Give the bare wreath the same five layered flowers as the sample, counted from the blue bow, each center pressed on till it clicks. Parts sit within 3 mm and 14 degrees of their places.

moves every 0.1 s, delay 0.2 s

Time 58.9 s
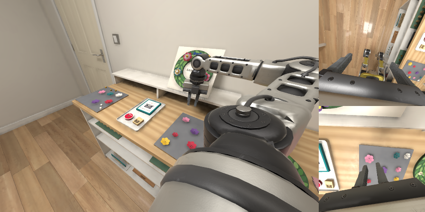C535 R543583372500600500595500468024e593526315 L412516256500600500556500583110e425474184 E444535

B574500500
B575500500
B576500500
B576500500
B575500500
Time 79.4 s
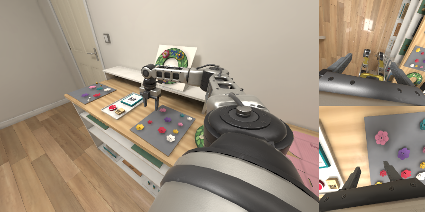C535 R487596384499600500588500452066e550538348 L412516256500600500556500583110e422474186 E444535

B570500500
B571500500
B573500501
B574500501
B575500500
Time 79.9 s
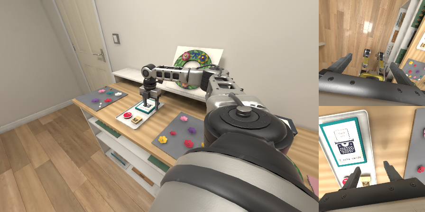C535 R487596384499600500588500452066e549538348 L412516256500600500556500583110e422474186 E444535

B575500500
B575500500
B574500500
B573500500
B571500501
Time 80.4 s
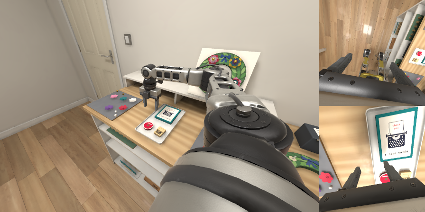C535 R487596384499600500588500452066e553538346 L412516256500600500556500583110e425474184 E444535

B569500501
B568500500
B565500500
B562500500
B559500500
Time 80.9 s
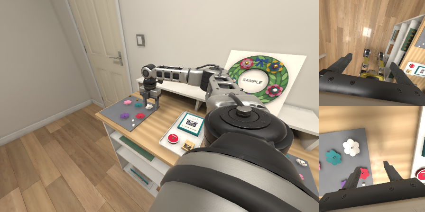C535 R487596384500600500588500452066e550538348 L412516256500600500556500583110e422474186 E444535

B555500500
B551500500
B547500500
B542500500
B537500501
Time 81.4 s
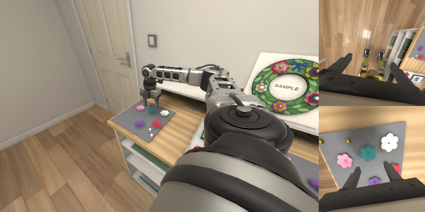C535 R487596384499600500588500452066e550538348 L412516256500600500556500583110e422474186 E444535

B533500501
B528500500
B522500500
B516500500
B511500500
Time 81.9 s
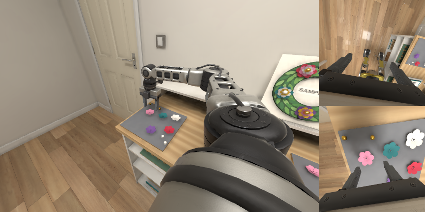C535 R487596384500600500588500452066e550538348 L412516256500600500556500583110e422474186 E444535

B506500500
hold
hold
hold
hold
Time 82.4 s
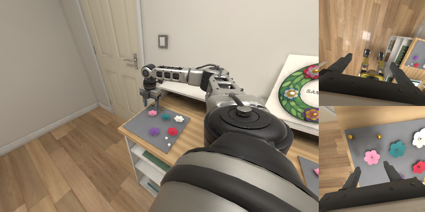C535 R487596384499600500588500452066e550538348 L412516256500600500556500583110e422474186 E444535

R500502501
R502509502
R505517504500501500500
R505520505
R504519504
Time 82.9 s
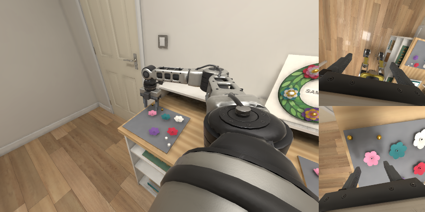C535 R488600385499600500588500452066e550539348 L412516256500600500556500583110e422474186 E444535

R501516502
R500514501
R500509500
hold
hold
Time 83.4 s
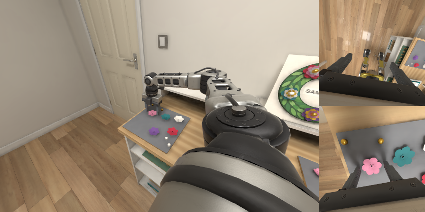C535 R489608386499600500588500452066e549541348 L412516256500600500556500583110e422474186 E444535

R500499500500500500497
hold
R500500500500500500497
hold
R500500500500500500497
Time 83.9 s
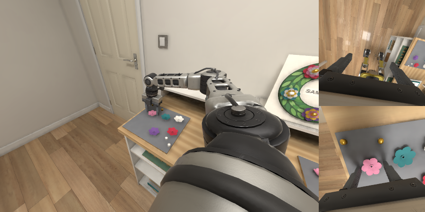C535 R489608386499600500588500452060e549541348 L412516256500600500556500583110e422474186 E444535

hold
R500500500500500500497
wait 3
R500492500
R500483500
R500475500
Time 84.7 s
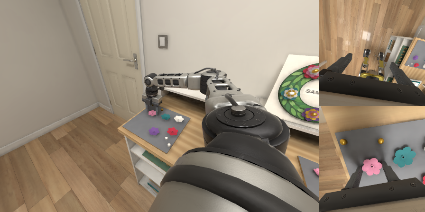C535 R489608386500600500588500452057e549541348 L412516256500600500556500583110e422474186 E444535

R500473500
R500476500
R500482500
R500491500
hold
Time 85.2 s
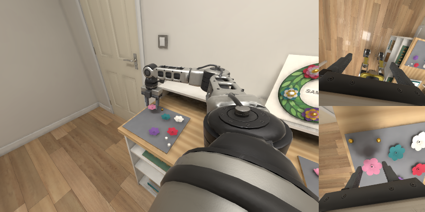C535 R489594386499600500588500452057e550538348 L412516256500600500556500583110e422474186 E444535

R500500500
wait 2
B497500500
B492500500
B487500500
B482500500
B477500500
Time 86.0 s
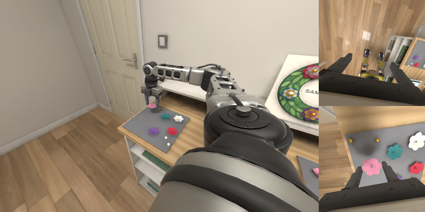C535 R489594386500600500588500452057e551538348 L412516256500600500556500583110e422474186 E444535

B472500499
B467500499
B462500500
B458500500
B454500499
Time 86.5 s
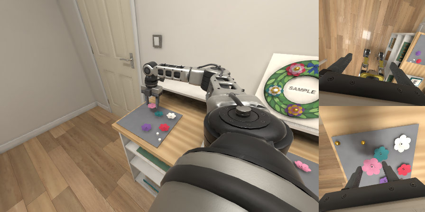C535 R489594386500600500588500452057e550538348 L412516256500600500556500583110e422474186 E444535

B450500499
B446500499
B442500499
B439500499
B436500500
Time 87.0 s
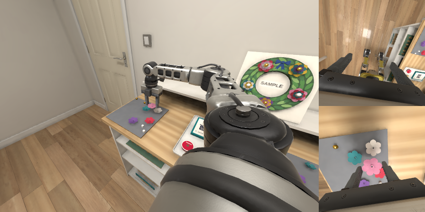C535 R489594386499600500588500452057e553538346 L412516256500600500556500583110e425474184 E444535

B434500500
B431500499
B429500499
B428500499
B427500499
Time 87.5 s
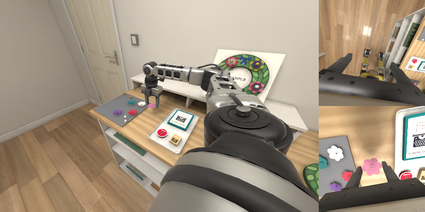C535 R489594386499600500588500452057e551538348 L412516256500600500556500583110e422474186 E444535

B425500499
B424500499
B425500499
B425500499
B426500499
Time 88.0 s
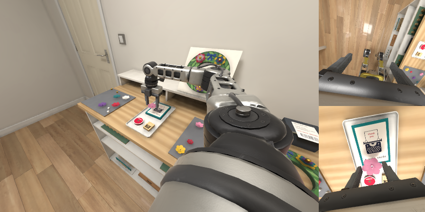C535 R489594386499600500588500452057e554538346 L412516256500600500556500583110e425474184 E444535

B427500499
B428500499
B429500499
B431500499
B434500499
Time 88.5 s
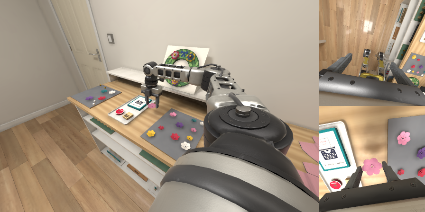C535 R489594386499600500588500452057e554538346 L412516256500600500556500583110e425474184 E444535

B437500500
B440500500
B443501499
B446501499
B450500499
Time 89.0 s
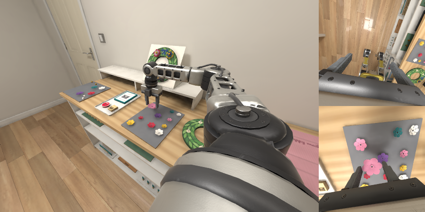C535 R489594386499600500588500452057e553538346 L412516256500600500556500583110e424474184 E444535

B455499500
B459500500
B464500499
B468500499
B473500500
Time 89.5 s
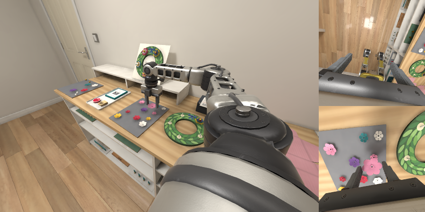C535 R489594386499600500588500452057e552538347 L412516256500600500556500583110e423474185 E444535

B478500500
B483500500
B488500500
B494500500
hold
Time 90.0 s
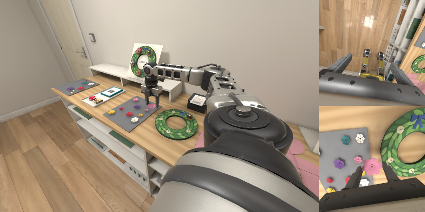C535 R489594386499600500588500452057e551538348 L412516256500600500556500583110e422474186 E444535

hold
hold
hold
R509499494
R518499488500501500500
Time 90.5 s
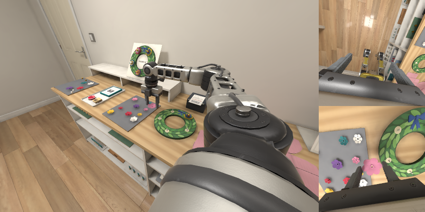C535 R489594386499600500588500452057e550538348 L412516256500600500556500583110e422474186 E444535

R528498482500502500500
R535498478500502500500
R540498475500502500500
R541498473499502500500
R541498473499502500500
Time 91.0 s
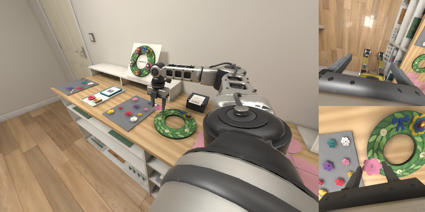C535 R502593377499600500586501450057e567534340 L412516256500600500556500583110e422474186 E444535

R541498474500502499500
R542498474500502499500e534489466
R541500473499502500500
R538504475
R535508478499501500500
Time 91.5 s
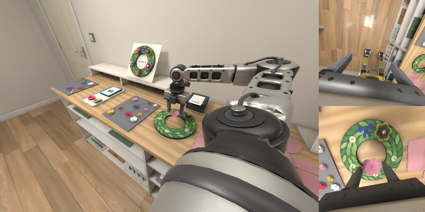C535 R524592363500600501584500446057e587527323 L412516256500600500556500583110e422474186 E444535

R525511484
R514512491
R506509496
hold
hold
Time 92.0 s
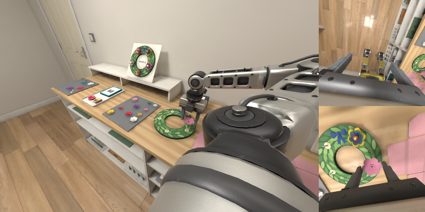C535 R538597354500600500584500445057e593523312 L412516256500600500556500583110e422474186 E444535

hold
hold
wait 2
R496505496
R493511491
R494512492
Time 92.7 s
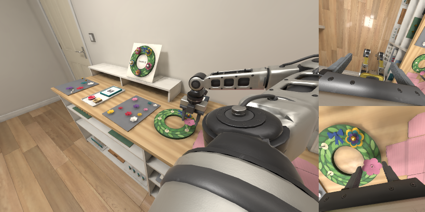C535 R537598353500600500584500445057e593523312 L412516256500600500556500583110e422474186 E444535

R496510495e499504503
R499510498
R500510499
R500511500
R500510500
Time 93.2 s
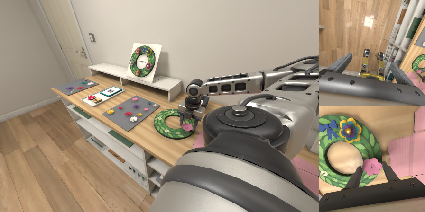C535 R536604351500600500584500445057e592524314 L412516256500600500556500583110e422474186 E444535

R500506500
hold
hold
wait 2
R500500500500500500507
hold
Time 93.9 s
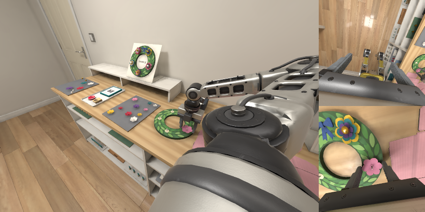C535 R536607351500600500584500445057e592524315 L412516256500600500556500583110e422474186 E444535

hold
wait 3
R500488500
R497477501500500500497
R484471505500498500500
R469472510500495500497
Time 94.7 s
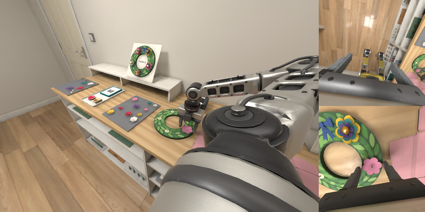C535 R536604351500600500584500445064e592523314 L412516256500600500556500583110e422474186 E444535

R458479514500492499500e479515534
R452485515500491499497
R450489516500489500500
R450490515500488500497
R450491515501488500500
